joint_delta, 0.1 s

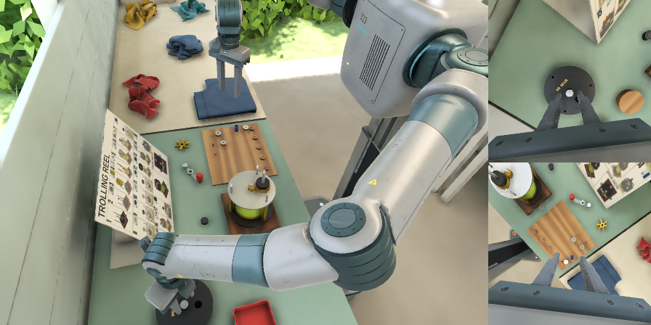R joints 91 51 -96 132 -93 85 38, 452 -228 266, 0 0 -100, 69 -73 0, 52. L joints 83 39 -115 69 95 -61 -16, 694 368 73, 0 0 -100, -72 -70 0, 38. Torso joints 864. Base. Camera 626 639 874, -18 -65 -74, -97 23 3

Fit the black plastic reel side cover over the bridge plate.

R500499500500500500501500 L487494502486499508495500 B500500500
